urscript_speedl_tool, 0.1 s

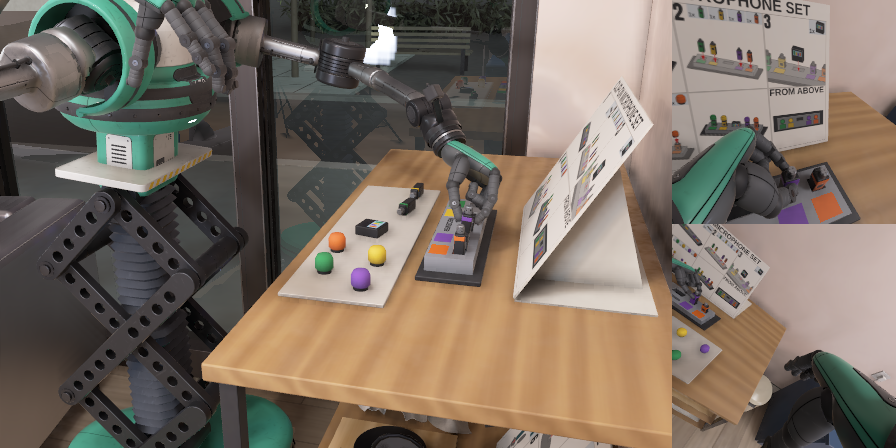R -176 113 795, 0 100 0, 96 0 -28, 96, tips 15 -12 123, 21 106 124, 4 106 125, -13 107 122, -28 104 102. L 212 378 1072, -24 75 -62, -95 -7 29, 7, tips 16 -31 124, 15 -61 125, 7 -45 62, -10 -42 56, -22 -42 51. Base. Camera 1312, 0 34 94, 100 1 0

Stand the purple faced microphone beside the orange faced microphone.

speedl(in_tool([0.000, 0.000, 0.000, 0.00, 0.00, 0.00]), a=5) # right
rq_move(0) # right
set_thumb([0.000, 0.000, 0.000]) # right
set_index([0.000, 0.000, 0.000]) # right
set_middle([0.000, 0.000, 0.000]) # right
set_ring([0.000, 0.000, 0.000]) # right
set_little([0.000, 0.000, 0.000]) # right
speedl(in_tool([0.003, 0.002, -0.002, 0.00, 0.07, 0.07]), a=5) # left
rq_move(255) # left
set_thumb([0.000, 0.000, 0.000]) # left
set_index([0.000, 0.000, 0.000]) # left
set_middle([0.000, 0.000, 0.000]) # left
set_ring([0.000, 0.000, 0.000]) # left
set_little([0.000, 0.000, 0.000]) # left
set_base([0.000, 0.000, 0.00])
